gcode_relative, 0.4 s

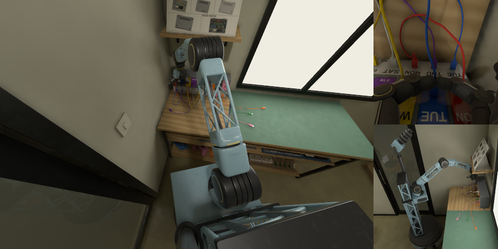R 949 43 909, 18 -4 -98, 34 94 3, 0, tips 0 -13 158, 30 109 168, 0 8 160, -30 109 168. Base. Camera 10 189 1625, 56 -12 -82, -21 -98 0

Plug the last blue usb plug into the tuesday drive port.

G91 G1 X-2.6 Y0.3 Z-0.3 A0.0 B0.0 C0.0 S0.2
M100 (base) -0.2 0.0 0.0
